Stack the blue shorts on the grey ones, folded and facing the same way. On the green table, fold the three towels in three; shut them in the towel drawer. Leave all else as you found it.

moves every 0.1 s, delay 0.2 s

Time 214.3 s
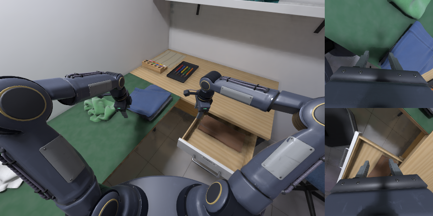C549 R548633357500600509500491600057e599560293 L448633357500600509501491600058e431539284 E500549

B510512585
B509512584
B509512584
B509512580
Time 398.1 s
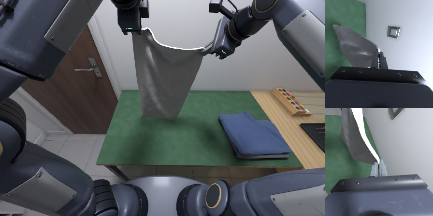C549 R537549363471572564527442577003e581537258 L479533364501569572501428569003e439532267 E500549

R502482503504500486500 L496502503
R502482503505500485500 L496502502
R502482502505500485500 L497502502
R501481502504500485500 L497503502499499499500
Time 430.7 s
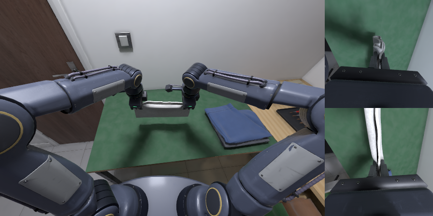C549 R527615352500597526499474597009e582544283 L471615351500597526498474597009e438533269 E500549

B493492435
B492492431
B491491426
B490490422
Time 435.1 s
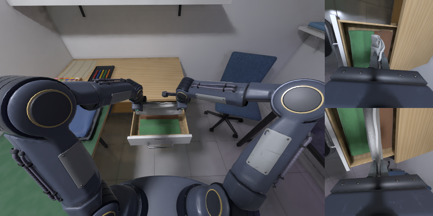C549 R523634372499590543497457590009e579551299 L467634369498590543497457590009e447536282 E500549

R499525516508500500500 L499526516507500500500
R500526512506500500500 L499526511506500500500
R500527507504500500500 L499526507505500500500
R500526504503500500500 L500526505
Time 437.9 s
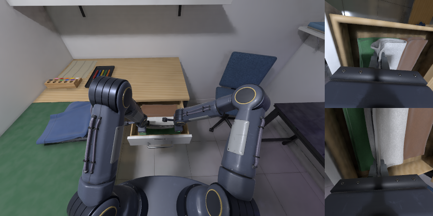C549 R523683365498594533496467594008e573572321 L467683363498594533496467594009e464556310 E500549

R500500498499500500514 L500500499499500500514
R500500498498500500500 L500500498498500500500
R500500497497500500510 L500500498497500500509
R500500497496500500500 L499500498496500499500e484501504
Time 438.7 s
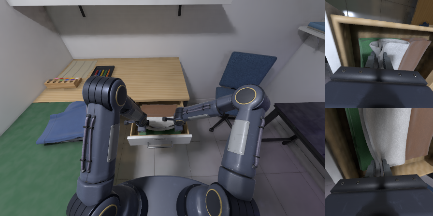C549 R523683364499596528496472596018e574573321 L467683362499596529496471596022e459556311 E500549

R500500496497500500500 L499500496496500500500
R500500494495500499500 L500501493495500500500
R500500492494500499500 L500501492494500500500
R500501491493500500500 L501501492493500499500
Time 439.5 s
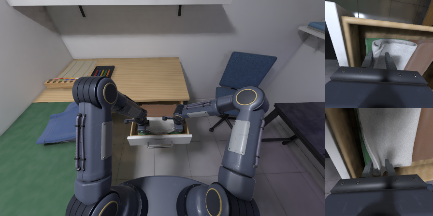C549 R523684360499599514496486599035e576576322 L467684358500599514496486599036e451558314 E500549

R500490493495500499500 L500490493495500500500
R501475497 L501475497
R500462500 L500463499
R500458500502500500500 L500458500502500500500
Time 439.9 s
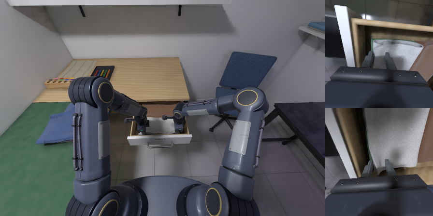C549 R523682357500600504496496600035e577576322 L467682354499600504496496600036e448558313 E500549

R499458501504500501500e507479482 L500457501504500500500
R500457501505500500500e507480481 L500457501505500500500
R500457501505500500500 L499457501505500500500
R499457501505500500500 L499457501505500500500e488484474
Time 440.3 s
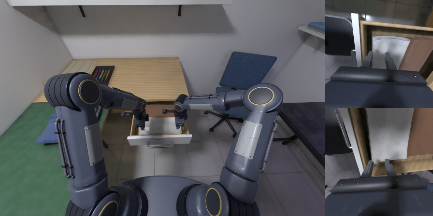C549 R523665357500600507496493600035e579567315 L467665355500600507496493600036e445548303 E500549

R500468500503500500500 L500468500
R500483500 L500483500
R500496500
hold
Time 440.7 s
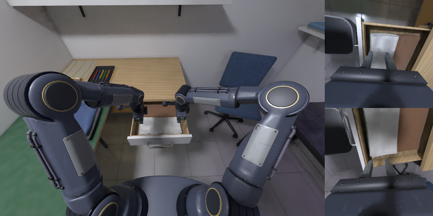C549 R523649358499599514496486599035e581559307 L467649356500599514496486599036e440542292 E500549

hold
L500500498501500500500
hold
R501500499 L500499499
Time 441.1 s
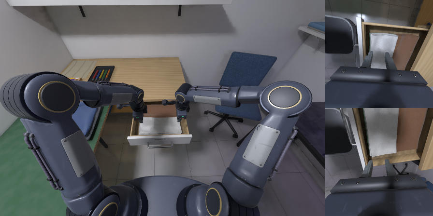C549 R523648358499599513496487599035e581558306 L467648356500599513496487599036e440541292 E500549

hold
hold
hold
R495503491502500500494 L489489494500500500506
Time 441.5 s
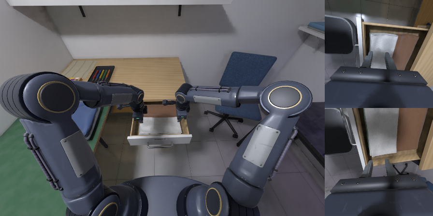C549 R523648358499599513496487599035e581558306 L467648356500599514496486599036e440541292 E500549

R489507482504500500487 L478478489501500500512
R486509478505500500500 L472472487
R487509479505500500481 L473474487501500500518
R487510479505500500500 L473474488
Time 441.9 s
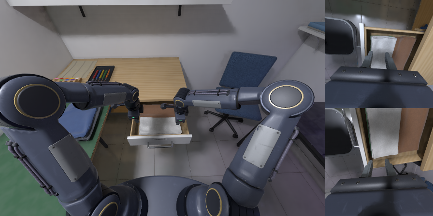C549 R521650354499599516496484599035e580557305 L463643353500599515496485599036e436539286 E500549

R487510479505500501491 L474474487501500501506
R487509479505500501500 L474473487
R487510478505500500500 L475475487501500500500
R483516479505500500500e481502510 L484484492
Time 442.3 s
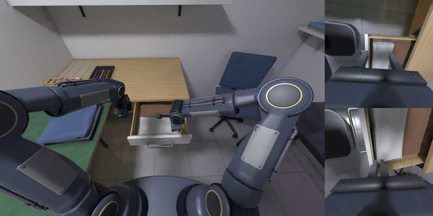C549 R516654346499597524496476597009e576554304 L451632348500599516496483599060e429536274 E500549

R479522480506500500491e475507517
R478525481507500500500
R479526481507500501500
R483528487505500501500 L500499499
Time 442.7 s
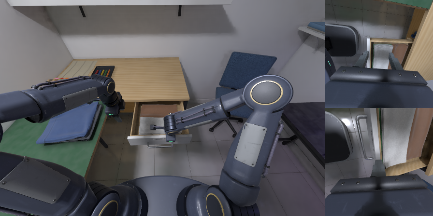C549 R509661337499595532496468595000e568554308 L444625345500598517496483598060e425535266 E500549

R489529495503500500500
R492530499502500500500
R492527501503500500500
R495516506
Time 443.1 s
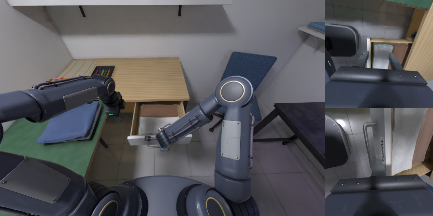C549 R501675332499592539496461592000e554561317 L444625345500599517496483598060e425535266 E500549

R499505509502500500500
R501500507
hold
hold
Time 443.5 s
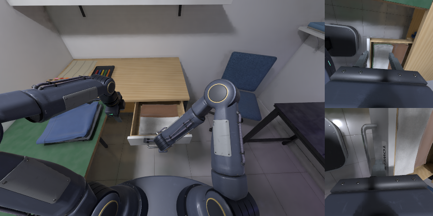C549 R499681335499591542496458591000e548567322 L444625345500598517496483598060e425535266 E500549

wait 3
L501499499
hold
hold
L501499499
hold
hold
R500499503501500501500
R500499506
R500500508502500500500
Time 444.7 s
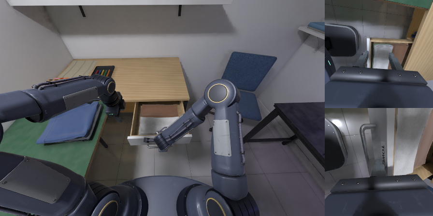C549 R499681335499591542496458591000e549567322 L445625345500598517496483598060e425535266 E500549

R500500510
R500499517504500500500
R500499526506500500500
R500499530507500500500
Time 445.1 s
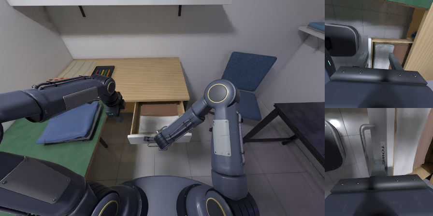C549 R499681338498590543496457590000e549568322 L445625345500598517496483598060e425535266 E500549

R499499530506501501500
R499499529506501501500
R499499529507500500500
R500498529507500500500e502509505
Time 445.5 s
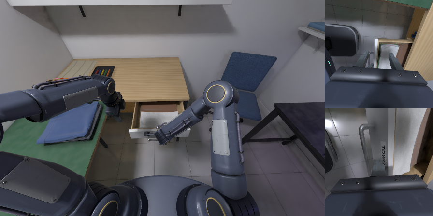C549 R498681348498587550496450587000e549570324 L445625345500598517496483598060e425535266 E500549

R499498531506500500500
R499498533506500500500
R499498532506500500500
R499498531506500501500
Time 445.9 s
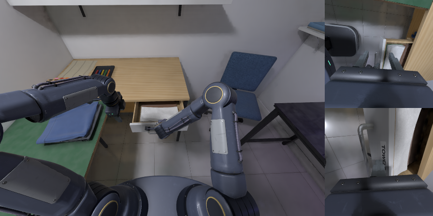C549 R498681363498581558497442581000e549573326 L445625345500598517496483598060e425535266 E500549

R499498531506500501500
R499498531506500500500
R499498531506500500500
R499498529505500500500
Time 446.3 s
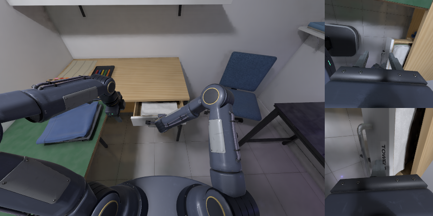C549 R497681377497577564497436576000e549577327 L445625345500598517496483598060e425535266 E500549

R500499527504500500500
R500499527504500500500
R500499527504500501500
R500499527504500501500
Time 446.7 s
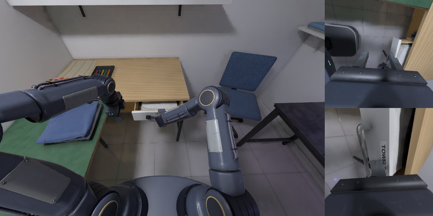C549 R497681390497572569497431572000e547581329 L445625345500598517496483598060e425535266 E500549

R500499527504500500500
R500498526504500500500
R499498526504500500500
R500498521503500500500
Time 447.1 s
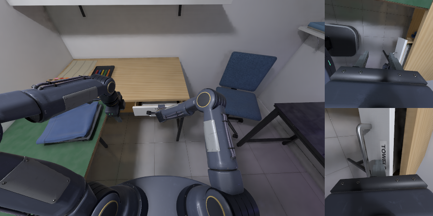C549 R496681402497568573497427568000e546585331 L445625345500598517496483598060e425535266 E500549

R500498516502500500500
R500499513502500500500
R500499513
R500499510
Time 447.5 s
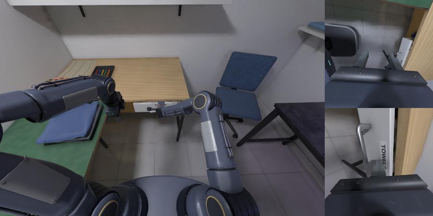C549 R496681411496566575497425566000e544589332 L445625345500598517496483598060e425535266 E500549

R500499507501501500500
R500499505
R500499505501500500500
hold
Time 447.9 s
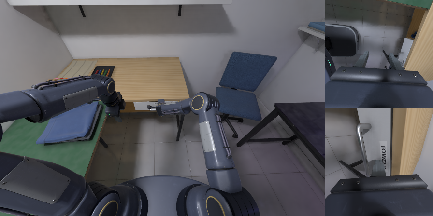C549 R496681415497565576497424565000e543591333 L445625345500598517496483598060e425535266 E500549

hold
hold
R501490488499500500514
R502481472497500500523e512475493
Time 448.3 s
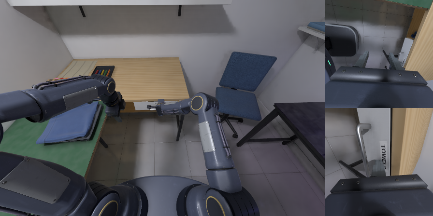C549 R496681416497565576497424565000e542591333 L445625345500598517496483598060e425535266 E500549

R506478465494500500500
R512478469493500500535
R514478471492500500500
R515478471492500500527
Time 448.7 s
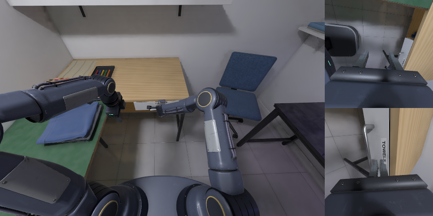C549 R498674406497569573497427569013e547583330 L445625345500599517496483598060e425535266 E500549

R515479471492500500500
R514479471492500500512
R514478470491500500500
R515477470491500499508 L500499499500500500508
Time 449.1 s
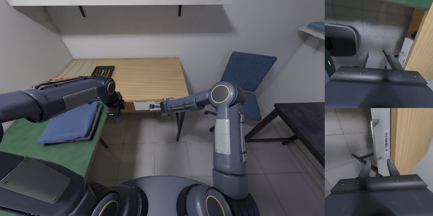C549 R503666396497575566497434575047e554570324 L445625345500599517496483598060e425535266 E500549

R517477470491500499500
R520476470491500500509 L501499499500500500517
R521475470491500500500 L501499499
R521475470492500500508e526485475 L501499499501500500524
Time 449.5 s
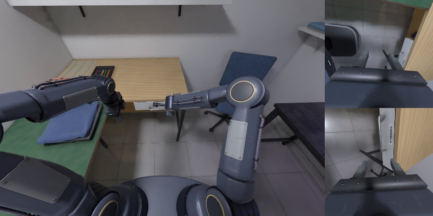C549 R511655382498584555497445584075e562560315 L445625345500599517496483598060e425535266 E500549

R520476470492500500500
R521475470491500499508 L500499499500500501508
R520475470491500499500
R521474469491500500509 L500500499500500500509
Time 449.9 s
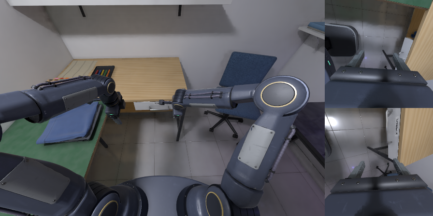C549 R519644370498589545497455589091e572552304 L445625345500598518496482598092e425535266 E500549

R521474469491500500500
R521475470491499500508 L500499499500500500508
R520475470491499500500
R519476471491500499500
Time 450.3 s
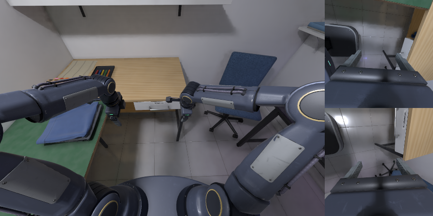C549 R528633358499594534496466594108e580546290 L445625345499598517496483598109e425535266 E500549

R511485481
hold
R501500498499500500500
hold
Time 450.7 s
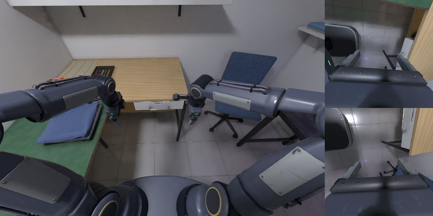C549 R534625349499597525496475597110e583542279 L445625345499599517496483598110e425535266 E500549

hold
hold
hold
hold
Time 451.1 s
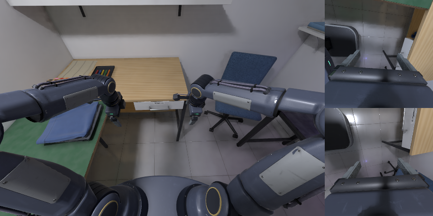C549 R535625349499597524496476597110e583542278 L445625345499599517496483598110e425535266 E500549

hold
hold
hold
hold
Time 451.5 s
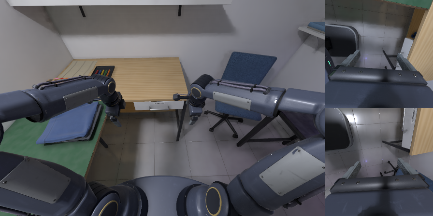C549 R535625349499597524496476597110e583542278 L445625345499599517496483598110e425535266 E500549

hold
hold
hold
hold
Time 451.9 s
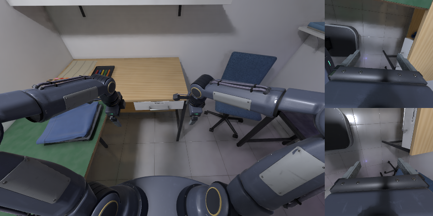C549 R535625349499597524496476597110e583542278 L445625345499599517496483598110e425535266 E500549

done
